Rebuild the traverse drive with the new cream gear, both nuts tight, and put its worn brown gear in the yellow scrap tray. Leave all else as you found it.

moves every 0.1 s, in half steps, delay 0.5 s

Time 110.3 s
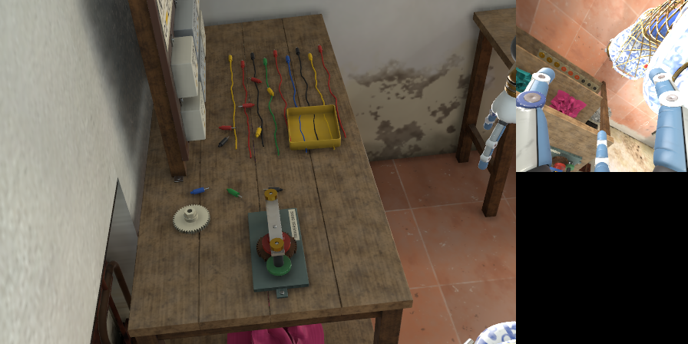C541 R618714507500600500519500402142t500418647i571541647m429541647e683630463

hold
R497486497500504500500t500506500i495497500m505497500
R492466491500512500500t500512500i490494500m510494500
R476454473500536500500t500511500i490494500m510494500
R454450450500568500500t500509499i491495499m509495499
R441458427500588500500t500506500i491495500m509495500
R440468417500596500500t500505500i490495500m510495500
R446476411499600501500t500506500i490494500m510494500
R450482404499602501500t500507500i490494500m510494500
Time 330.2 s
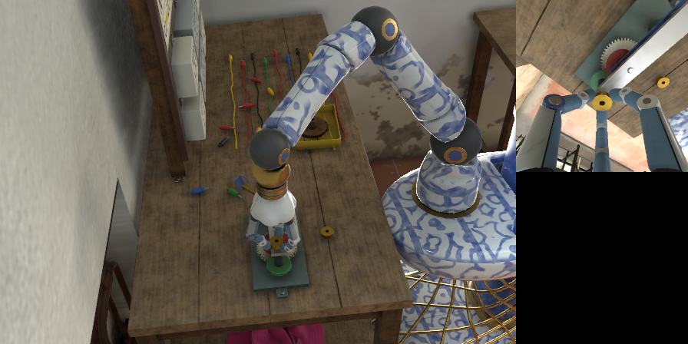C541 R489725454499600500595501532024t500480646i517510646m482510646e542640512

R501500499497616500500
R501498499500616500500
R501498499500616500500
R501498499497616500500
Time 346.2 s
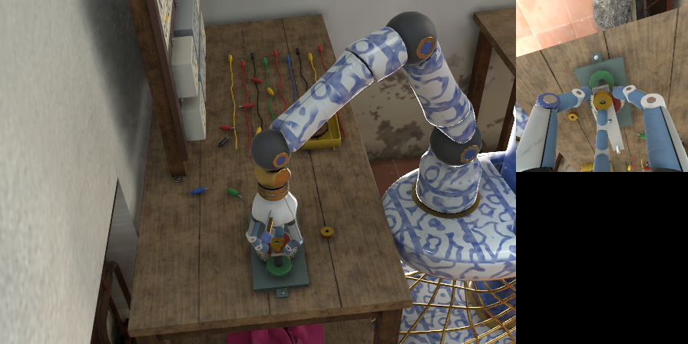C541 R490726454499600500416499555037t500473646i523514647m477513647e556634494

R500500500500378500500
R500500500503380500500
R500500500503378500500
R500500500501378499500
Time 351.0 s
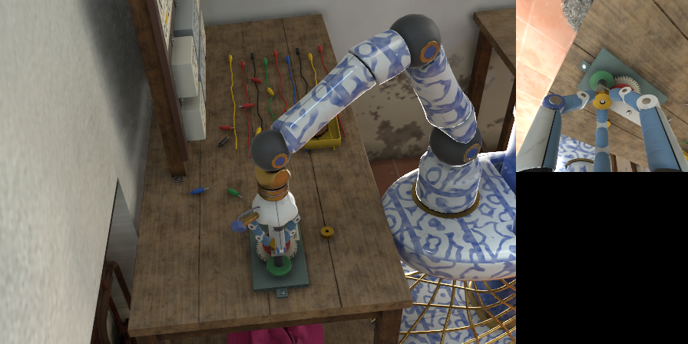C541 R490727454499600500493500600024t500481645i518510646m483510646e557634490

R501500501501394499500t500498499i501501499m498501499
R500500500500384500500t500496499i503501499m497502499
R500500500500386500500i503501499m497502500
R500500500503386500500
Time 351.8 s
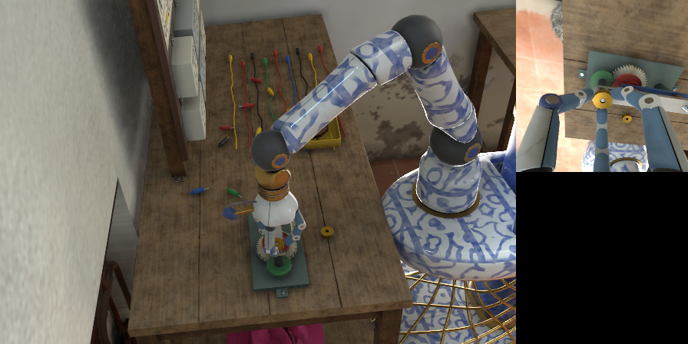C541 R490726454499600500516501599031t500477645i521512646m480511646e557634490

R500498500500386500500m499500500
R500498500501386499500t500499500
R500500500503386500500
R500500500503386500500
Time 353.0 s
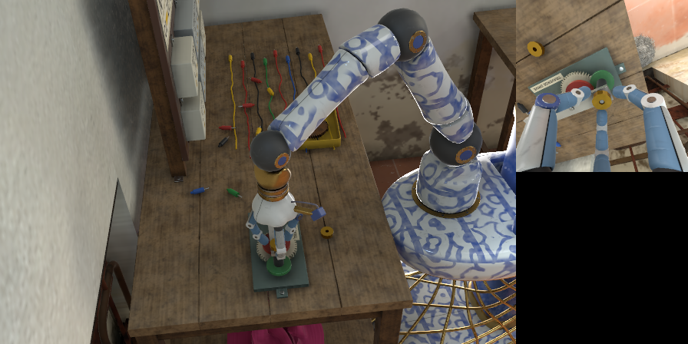C541 R490727454499600500430499428039t500473646i524513647m476513646e552634499

R500500500501386499500t500504500i495498499m504498500
R499500499501396501500i495498500
R500498500500432500500t500504500i496498500m504498500
R500500500500474500500t500504500i496498500m504498500
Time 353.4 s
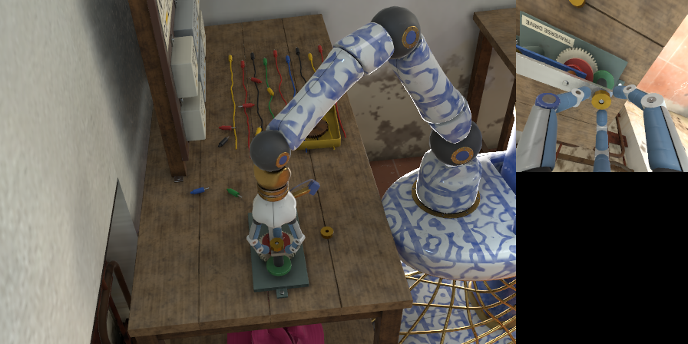C541 R489727454499600500509500400039t500473646i524513647m476513646e550635502

Rt500504500i497498500m504498500
Rt500502499i496497498m503498498
Rt500508496i488493494m510494495
Rt500513494i483490490m516491491
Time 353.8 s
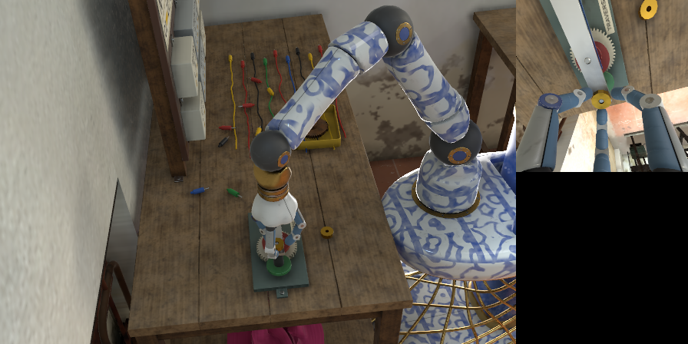C541 R490726454499600500579501438032t500476646i520512646m479512646e548636506

Rt500510496i487492493m512493494
R500500500
hold
hold
R500500500500544500500
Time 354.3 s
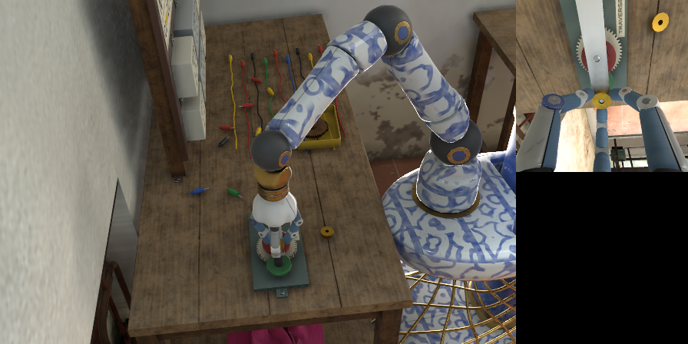C541 R490726454499600500585501448025t500479646i517510646m483510646e547637506

R499500499499590499500
R499500499497610500500t500510495i486493493m512493493
R500500500499610501500t500512495i484492492m514491493
R500500500500608500500t500514493i482491490m515490491
R500500500499608499500i481490490m516489491
R500498500499608501500
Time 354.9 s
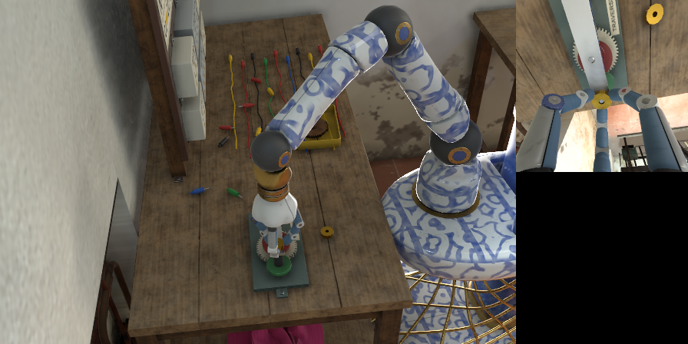C541 R490727454499600500572501430024t500479646i517509646m483510646e548636506

R500498500499610501500i481491490
R501500501499610501500
R501500501497608500500t500511495i484493492m513491493
R501498501497594500500t500509497i487494494m510492495
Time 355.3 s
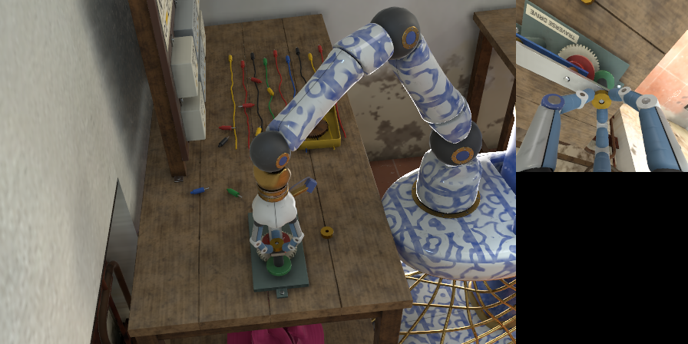C541 R489727454499600500499500400024t500479646i517509646m484510645e550635502

R500498500500578500500t500510496i485493492m512490493
R500500500500558500500t500512495i483492491m514489492
R503500500500542500500t500509496i486494493m510491494
R503498500499536501500t500510495i484494492m512490493
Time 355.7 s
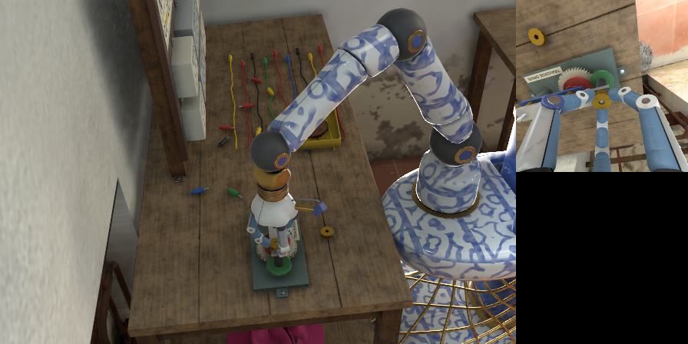C541 R489727454499600500427499431023t500480645i517509646m483510645e552634498

R501500499500532500500t500512495i481493491m513487492
R500500500500524500500t500513494i479493489m515485490
R500498500500516500500
R503498500500512500500i479494489m514485490
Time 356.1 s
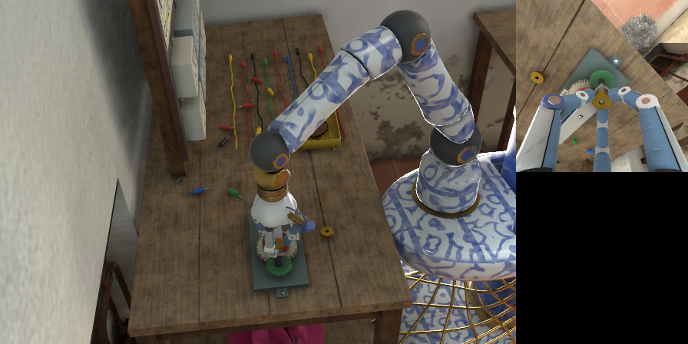C541 R489727455499600500403499477024t500480646i518509646m484511646e554634496

R503500500500512500500m514484490
R501498499500512500500
R500498500500512500500
R500500500500498500500i478495489m513483490
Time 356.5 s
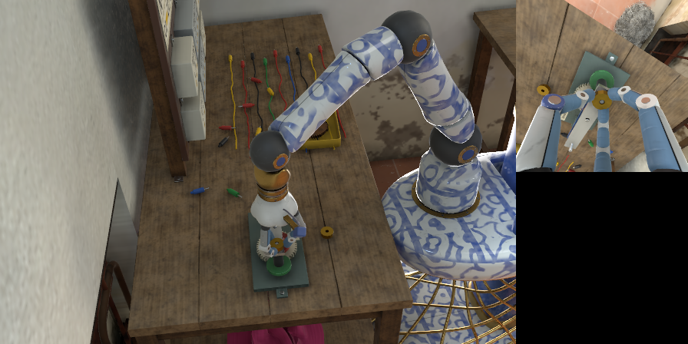C541 R489727455499600500400499497023t500480645i518508646m485512645e554634495

hold
hold
hold
hold
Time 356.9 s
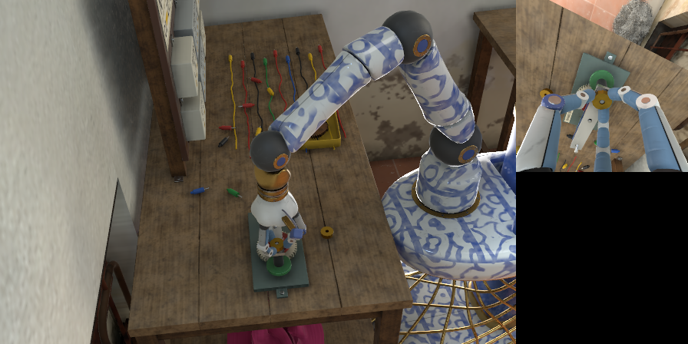C541 R489727455499600500400499505023t500480645i518508646m484512646e554634495

Rt500511495i483494492m512488492
Rt500504498i493499497m504494497
Rt500499500i500501500m499500500
Rt500499500i501501500m499500500
Rt500498500i501501500m498500500
Rt500498500i501501500m498500500
Rt500498500i502501500
Rm499501500
R500496500t500499500i502502500m497501500
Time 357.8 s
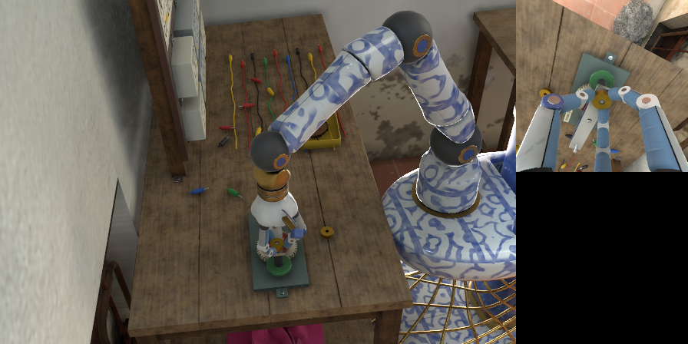C541 R489727454499600500400499503025t500479645i519509646m483512646e554634495

R501476501t500496500i503503500m495502500
R503454503500498500500t500496501i503503501
R515454513500480500500m497501501
R529470525500458500500
R538490536501442499500t500499500i501501500
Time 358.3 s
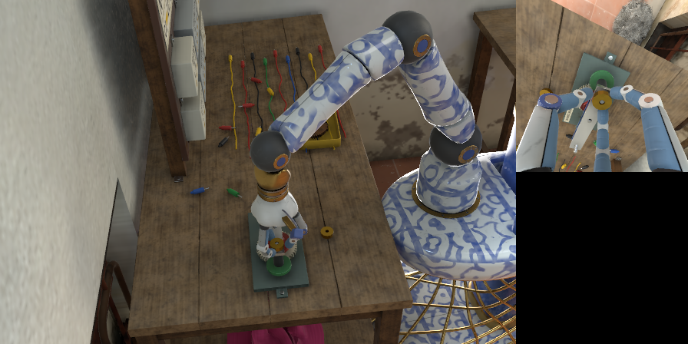C541 R489727454499600500400499503031t500476646i521510646m481513646e554634495

R542508540501434499500
R546520542500432497500
R546526542500432497500
R545532543501430499500
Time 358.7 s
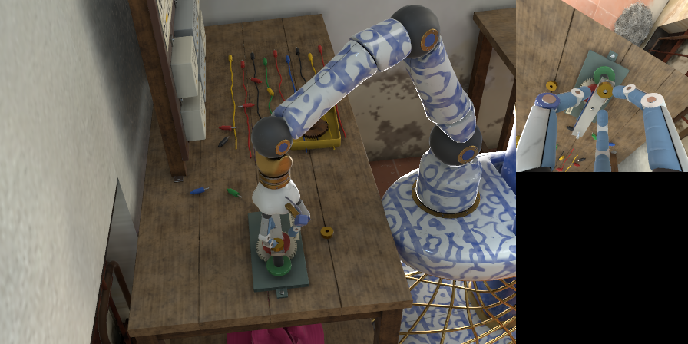C541 R491719456498600500400498493040t500472646i524513647m476515646e558632496

R545538543501430499500
R546542542501430499500
R546546542501432499500
R546556542501432499500
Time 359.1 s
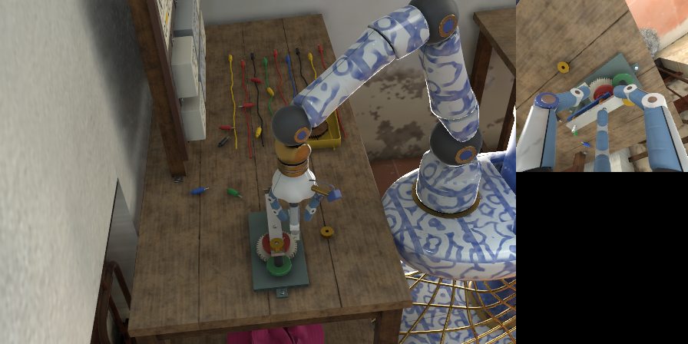C541 R501721465499600499415499448041t500471646i525514647m476515647e567628501

R542562540500434500500
R530560530499450499500
R519550518501470499500
R510530508501486499500
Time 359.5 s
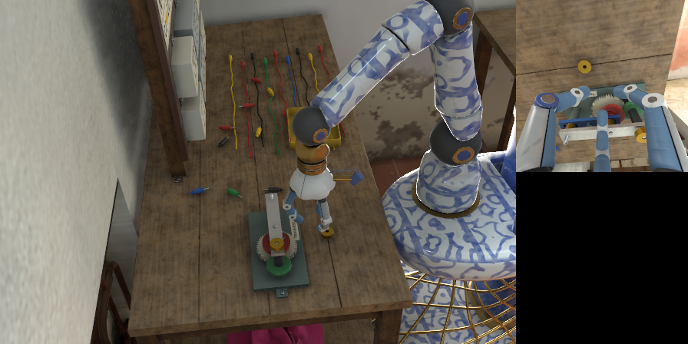C541 R510730474499600500452499413041t500471646i525514647m476515647e574626504

R504510502
hold
hold
hold
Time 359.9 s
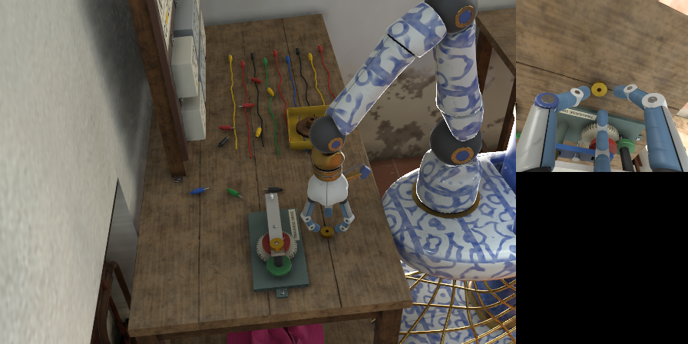C541 R518742481500600499491499400041t500471646i525514647m476515647e576626505

hold
R494510500
R490522501
R493526501
R497520500
R500512500
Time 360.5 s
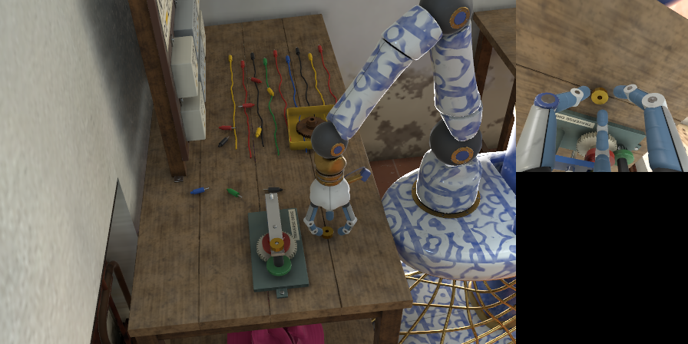C541 R519745482500600500495500400041t500471646i525514647m476515647e574626505

hold
hold
Rt500502500i497499500m503498500
Rt500508500i495498500m504497500
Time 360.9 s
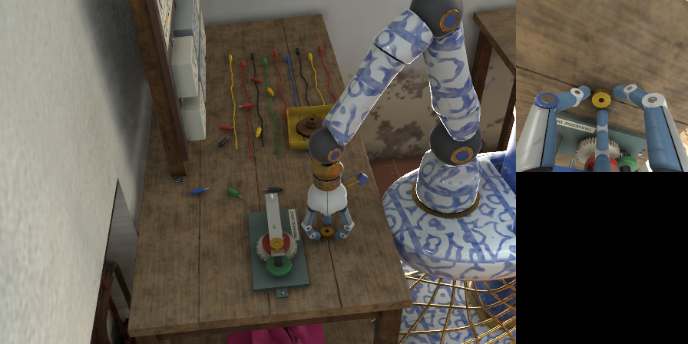C541 R518749482501600500494500400041t500471646i525514647m476515647e569627505

Rt500509500m505497500
Rt500504500i495497500m505497500
Rt500504500i495497500m505497500
Rt500503499i496497498m504497498
Rt500506497i493496496m507495496
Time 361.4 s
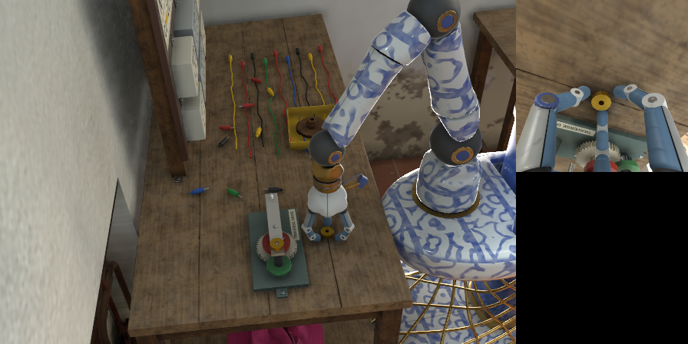C541 R518750482500600500494500400040t500472646i524514647m476515647e568628505

Rt500507496i492496495m508494495
Rt500507497
Ri493496497
hold
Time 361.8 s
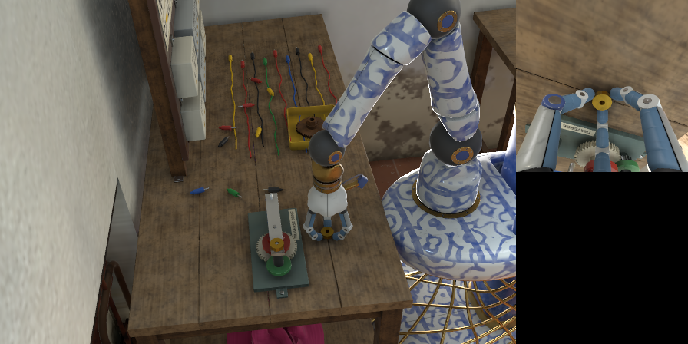C541 R518750482500600500494500400028t500479647i519511647m481512647e568628505

hold
R500474500
R497446500500494500500
R486422505500476500500
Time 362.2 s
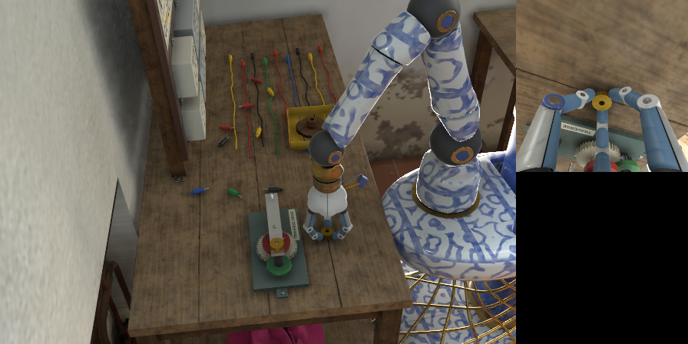C541 R518750482500600500494500400025t500480646i518510645m482511646e568628505

R470414511500458500500t500508497i492496497m509493496
R460424515500444500500t500509496i490495496m510492495
R455442516500436500500t500510496i489494495m511491494
R453456516500432500500
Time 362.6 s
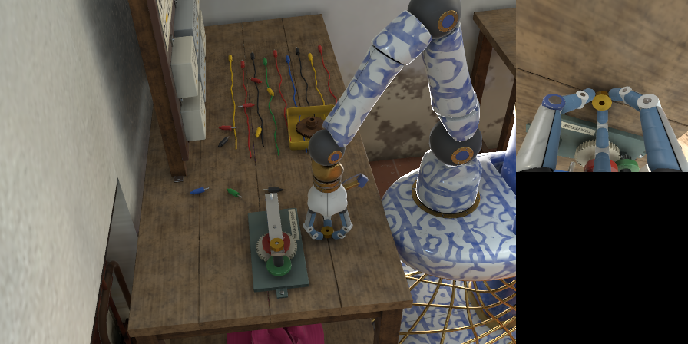C541 R518748482500600500494500400025t500480646i518510646m482511646e570627505

R453462516500432500500
R453468516500434500500
R453474516500434500500
R453478516501432501500
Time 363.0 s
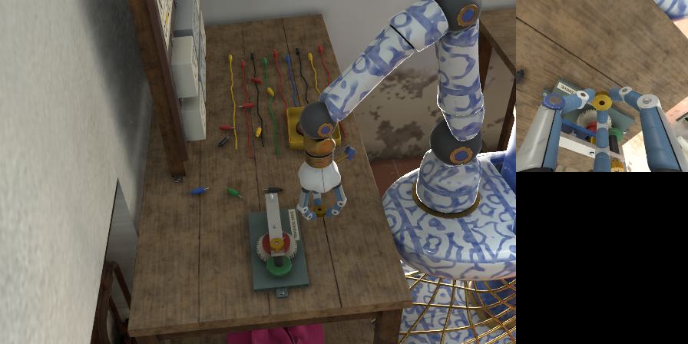C541 R512732484500600499522499402025t500480646i518510646m482511646e578626506

R455482516501432501500
R457488515500434500500
R457496515500436500500
R464508511499450501500
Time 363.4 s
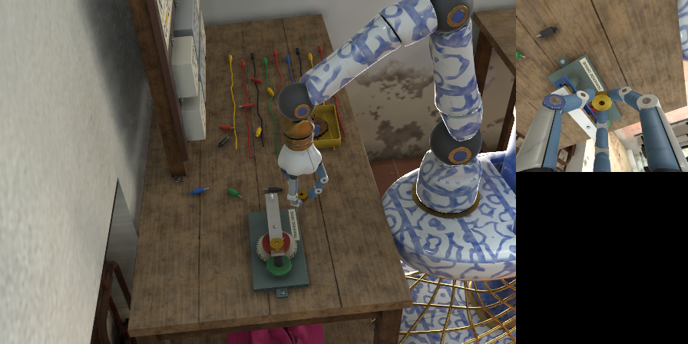C541 R502723487500600499565499424025t500480646i518510646m482511646e573626507

R477516507500466503500
R490512504501484501500
R497504500
hold
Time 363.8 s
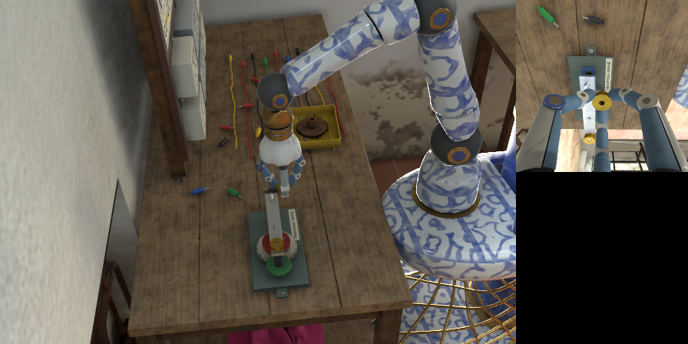C541 R492719491501600500594499465025t500480646i518510646m482511646e566628509

hold
R500500500
R497506500501500501500
R494510500
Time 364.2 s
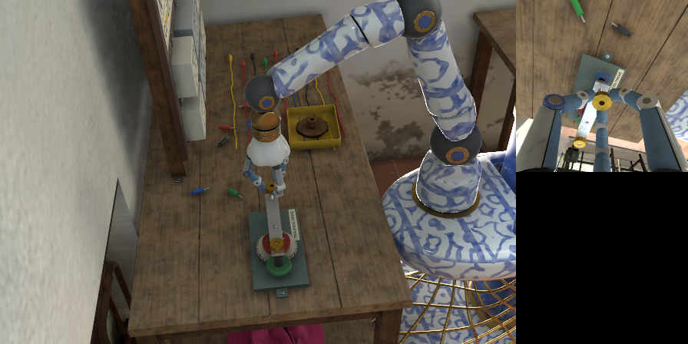C541 R487722492500600500600500491025t500480646i518510646m482511646e561630510

R494508497
R497504497t500507497i494496497m507494496
R501504499
hold
R501502501
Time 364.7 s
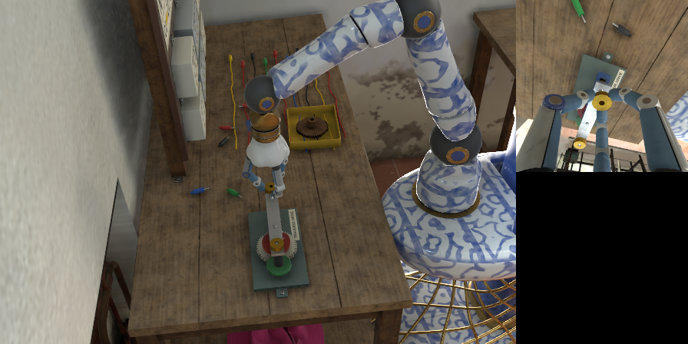C541 R487722492500600500600500491025t500480646i518510646m482511646e561630510

R501502501
R500502503
R498502504
hold
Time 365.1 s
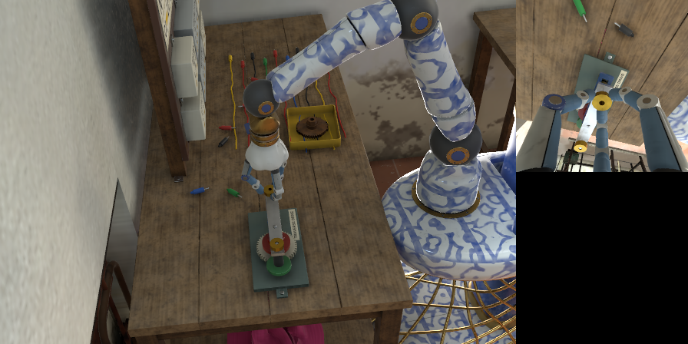C541 R486724492500600501600500491025t500480646i518510646m482511646e560630510

R497502500
hold
R499502499
R499502499
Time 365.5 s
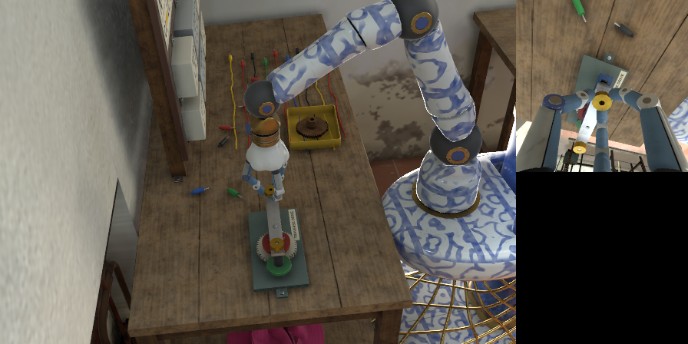C541 R486724492500600501600501491025t500480646i518510646m482511646e560630510

R501502499
hold
R500500500
Rm507494497
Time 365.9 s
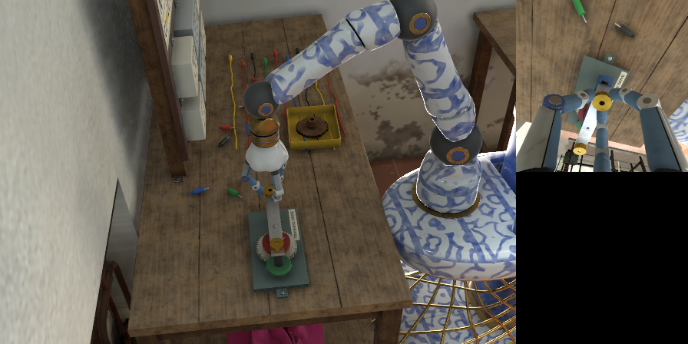C541 R486725492500600501600500491025t500480646i518510646m481511646e559631510

hold
R500500500500508500500
R500500500499548501500
R500502500500592503500
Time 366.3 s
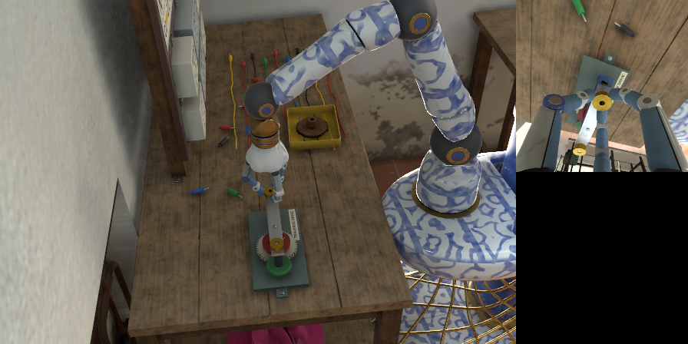C541 R486725492500600501600500491025t500480646i518510646m482511646e559631510

R501500499501616501500m508494496
R501500499499622501500t500508496i492495496m510493495
R503500500499622501500t500509496i490494496m511492495
R503500500499620501500t500510495i489494495m511492494
R501500499499618501500
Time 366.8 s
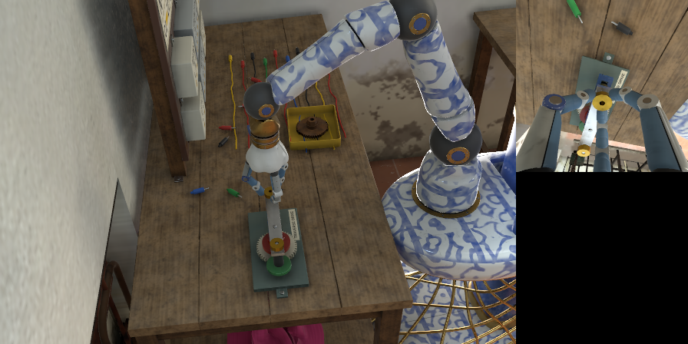C541 R486726492499600500597501478025t500480646i518510646m481511646e559631510

R501500499499620501500
R503498500500618500500t500510496
R503498500500620500500
R501498499499620501500
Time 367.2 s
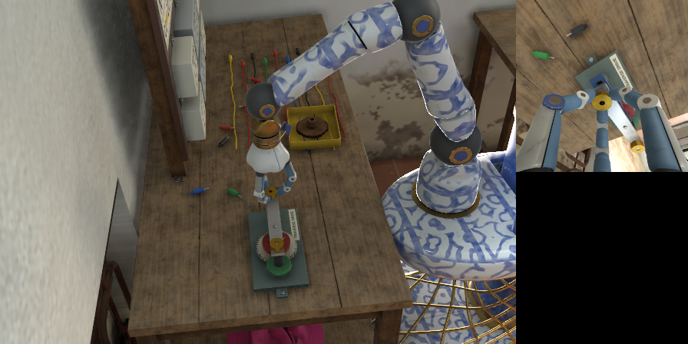C541 R486726492499600501545501411025t500480646i518510646m482511646e560630507

R501498499499620501500
R501498499499620501500
R501498499499620501500
R501498499499620501500
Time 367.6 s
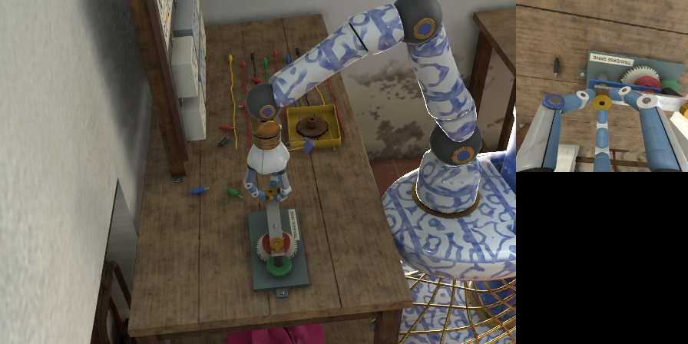C541 R486726492499600501461500408025t500481645i518509646m482511646e560630505

R500498500499622501500m511490494
R500498500499620501500
R500498500500620500500
R500498500500620500500
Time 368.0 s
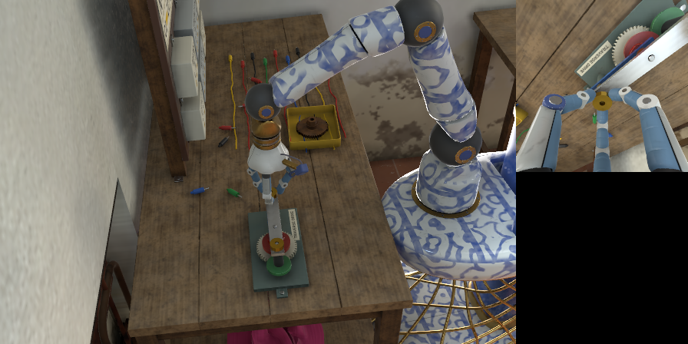C541 R486726492499600501404500473025t500481645i518510646m482511646e561630503

R500498500500620503500
R500498500500622503500
R500498500499620501500
R500498500499618501500
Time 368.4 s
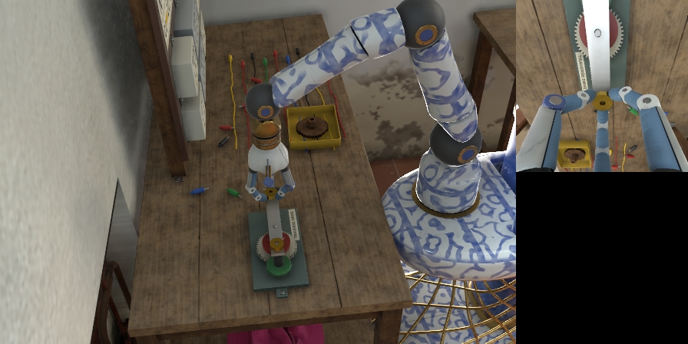C541 R486726492499600500418499557025t500481645i518510646m482511646e561630501

R500498500500618500500
R500498500500620500500i488495495m509490495
R500498500499616501500t500507496i491497496m507492496
R501498501499590501500t500503499i497499499m503497499
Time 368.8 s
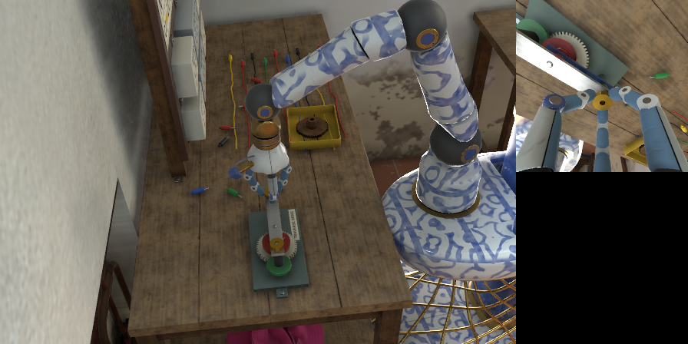C541 R486726492499600501493499600024t500481646i518510646m483511646e561631499

R501498501500562500500t500499500i501500500m500501500
R501498499500546500500t500499500m499501500
R500500500500542500500t500499500i502501500m498501500e501504477
R501502501501544499500t500498500i502502500m498501500e503512443
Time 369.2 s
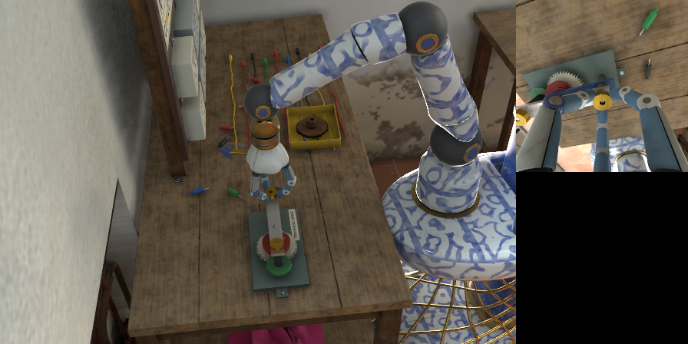C541 R486726492500600501572500569024t500481646i518510646m483511646e561631496

R501500499500508500500t500497500i503502500m497502500e504514442
R501498499500442500500m498501500
R500498503501396499500t500498500m498501500
R499498501501380499500t500498500i501501500m498500500
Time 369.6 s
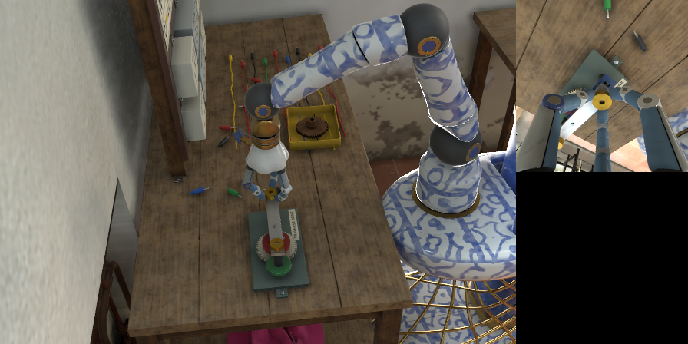C541 R486726492499600500597501523028t500479646i520510646m482512646e561631495

R500500500500378500500t500498500i501501500
R500498500500378500500
R501498501500380500500i500501500m499500500
R501500499500380500500
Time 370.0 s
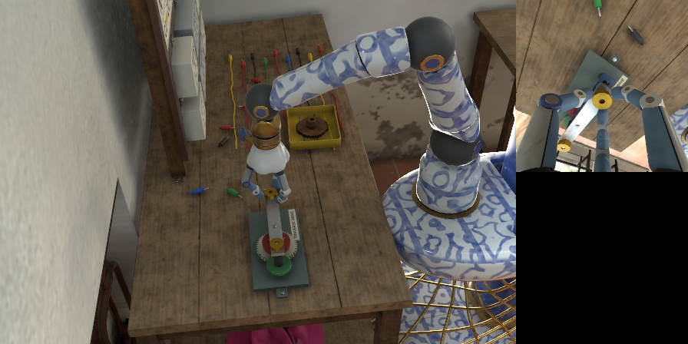C541 R486726492500600500597500524034t500476646i522512646m479514646e562633486

R500500500501380499500i500501500
R500498500501378499500
R500498500501378499500
R500500500500378500500
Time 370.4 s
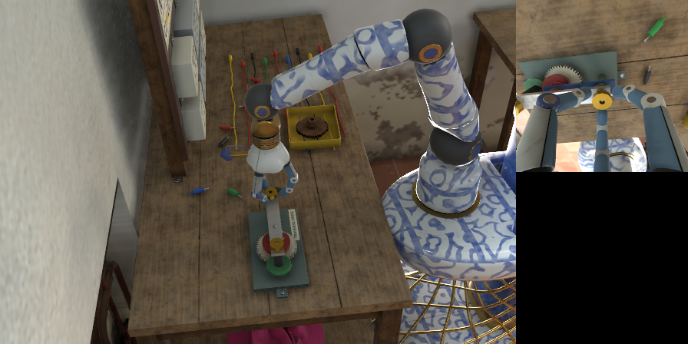C541 R486726492499600501542500591037t500473646i523513646m477514646e562632491

R500500500499380499500
R500498500500378497500
R500498500501380499500
R500500500501380499500
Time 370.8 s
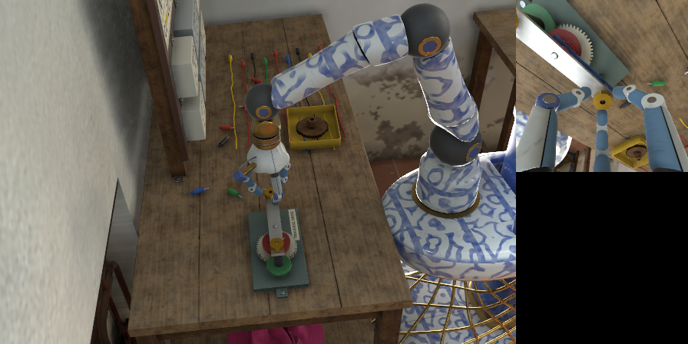C541 R486726492499600501456499590038t500473646i523513646m477514646e562631495

R500500500501380499500
R499500501501378499500
R500500500500380500500
R500500500500378497500
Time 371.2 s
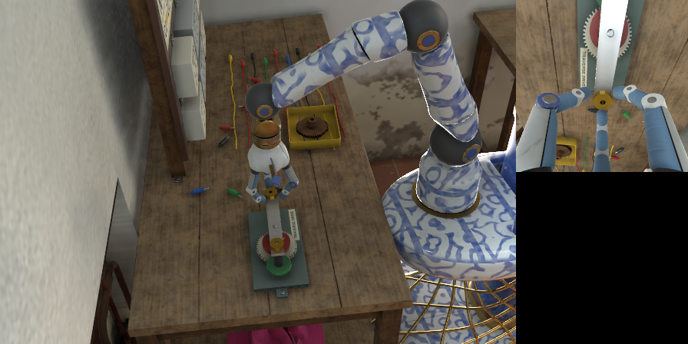C541 R486726492499600500402499522038t500473646i523514646m477514646e561631498

R500498500501380499500
R500498500501380499500
R500500500501380499500
R500500500501378499500
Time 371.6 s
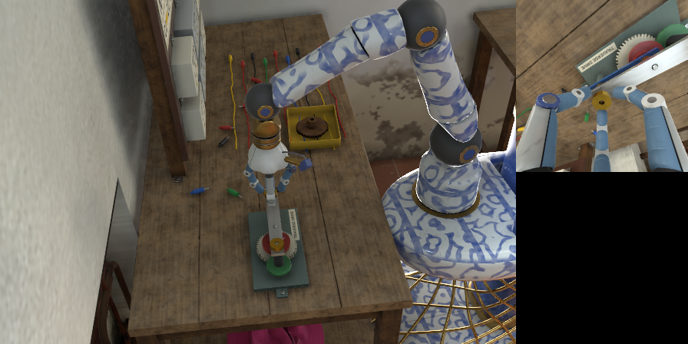C541 R486726492499600501422500438038t500473646i523514646m477514646e561630501

R500500500500380500500
R501498501499380499500
R500498500501380499500t500504500i496498500m504498500e499500501
R500500500501380499500
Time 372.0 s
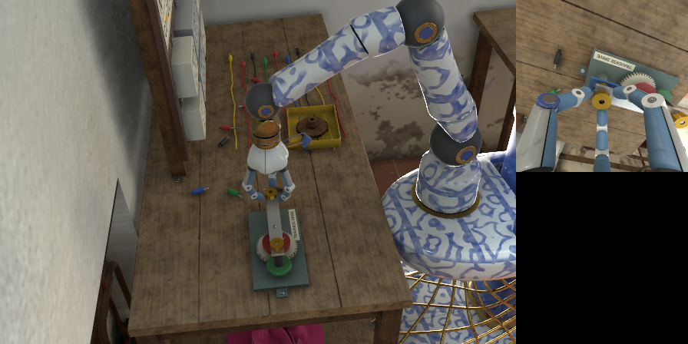C541 R486725492499600501499501400038t500473646i523514646m477514646e561630503

R500500500501406499500t500504500i496498500m504498500
R500500503500452500500t500504500i496497500m504498500
Rt500504500i496497500m504498500
Rt500501499i498499499m502498499
